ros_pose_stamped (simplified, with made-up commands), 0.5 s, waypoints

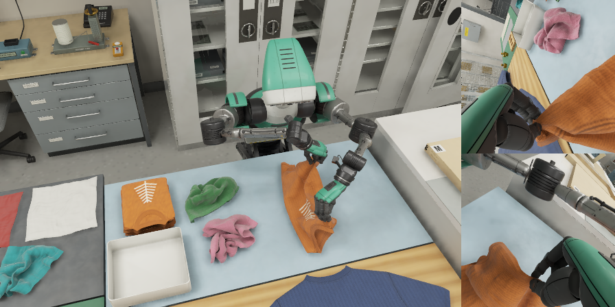R 502 22 995, -1 0 -100, -6 100 0, 0, tips 14 41 123, 17 54 125, 7 45 63, -10 43 56, -22 42 51. L 734 -2 958, 46 3 -89, -6 100 0, 0, tips 10 -49 120, 18 -58 125, 2 -58 126, -12 -51 121, -28 -53 109. Base. Camera 1444 -477 2077, -69 13 -71, 19 98 -1
right_pose: {position: {x: 0.5023, y: 0.0223, z: 0.9951}, orientation: {x: 0.029, y: -1.000, z: -0.002, w: 0.003}}
right_gripper: {position: 0.0000}
right_thumb: {thumb_x: 0.0142, thumb_y: 0.0414, thumb_z: 0.1228}
right_index: {index_x: 0.0167, index_y: 0.0544, index_z: 0.1250}
right_middle: {middle_x: 0.0066, middle_y: 0.0447, middle_z: 0.0629}
right_ring: {ring_x: -0.0099, ring_y: 0.0427, ring_z: 0.0558}
right_little: {little_x: -0.0217, little_y: 0.0421, little_z: 0.0510}
left_pose: {position: {x: 0.7340, y: -0.0022, z: 0.9584}, orientation: {x: -0.030, y: 0.971, z: 0.006, w: 0.237}}
left_gripper: {position: 0.0000}
left_thumb: {thumb_x: 0.0097, thumb_y: -0.0490, thumb_z: 0.1201}
left_index: {index_x: 0.0180, index_y: -0.0575, index_z: 0.1253}
left_middle: {middle_x: 0.0024, middle_y: -0.0580, middle_z: 0.1261}
left_ring: {ring_x: -0.0123, ring_y: -0.0508, ring_z: 0.1214}
left_little: {little_x: -0.0279, little_y: -0.0533, little_z: 0.1090}
base: {forward: 0.0000, left: 0.0000, turn_left: 0.000}

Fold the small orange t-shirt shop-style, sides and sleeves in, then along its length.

right_pose: {position: {x: 0.5013, y: 0.0153, z: 1.0077}, orientation: {x: 0.029, y: -1.000, z: -0.002, w: 0.003}}
right_thumb: {thumb_x: 0.0202, thumb_y: 0.0746, thumb_z: 0.1045}
right_index: {index_x: 0.0237, index_y: 0.0198, index_z: 0.1038}
right_middle: {middle_x: 0.0066, middle_y: 0.0445, middle_z: 0.0636}
right_ring: {ring_x: -0.0100, ring_y: 0.0424, ring_z: 0.0560}
right_little: {little_x: -0.0214, little_y: 0.0421, little_z: 0.0510}
left_pose: {position: {x: 0.7327, y: -0.0055, z: 0.9618}, orientation: {x: -0.030, y: 0.971, z: 0.006, w: 0.238}}
left_thumb: {thumb_x: 0.0199, thumb_y: -0.0748, thumb_z: 0.1050}
left_index: {index_x: 0.0197, index_y: -0.0373, index_z: 0.1166}
left_middle: {middle_x: 0.0046, middle_y: -0.0457, middle_z: 0.1199}
left_ring: {ring_x: -0.0123, ring_y: -0.0514, ring_z: 0.1214}
left_little: {little_x: -0.0278, little_y: -0.0537, little_z: 0.1090}
